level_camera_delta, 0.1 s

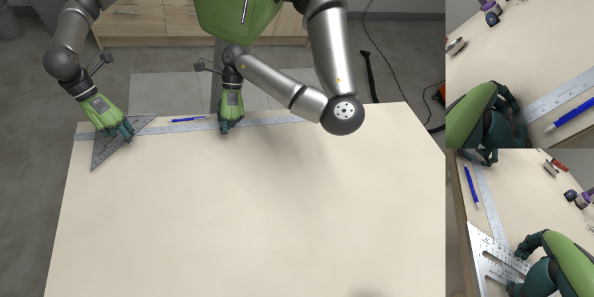R -251 586 384, 0 100 -1, 80 -1 -60, 43, tips 15 18 124, 23 75 125, 6 78 125, -10 42 58, -22 41 53. L 55 608 443, -12 99 -2, -16 0 99, 13, tips 17 -27 107, 17 -65 108, 6 -45 63, -10 -42 56, -22 -42 51. Camera 604, 9 86 50, 99 -10 0

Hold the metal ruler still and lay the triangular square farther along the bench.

R499494500501500500485t503528492i499488498m500485496r499501499l500500500 L500503499500500500487t500495497i501508496m500500500r500500500l501501500
